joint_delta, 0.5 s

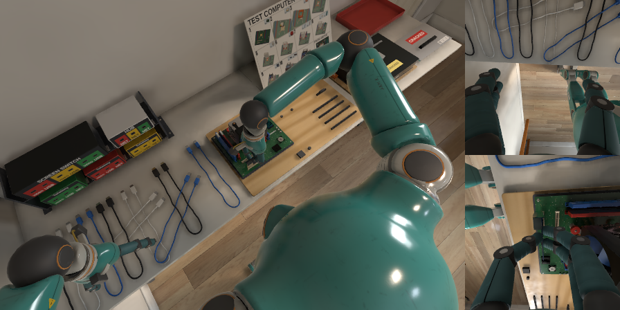R joints 109 53 -82 121 96 -80 91, 377 -70 94, -4 0 -100, 100 0 -4, 0, tips 0 -7 145, 12 7 146, -12 6 146. L joints 52 137 -31 131 -53 71 -65, 303 384 218, 0 0 -100, 0 -100 0, 126, tips 0 75 145, 12 -74 147, -12 -74 147. Torso joints 428. Base. Camera 133 149 795, 38 -21 -90, -58 -81 -5

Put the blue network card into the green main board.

R495510493549433520540500t500514493i500490496m500489495 B500500500
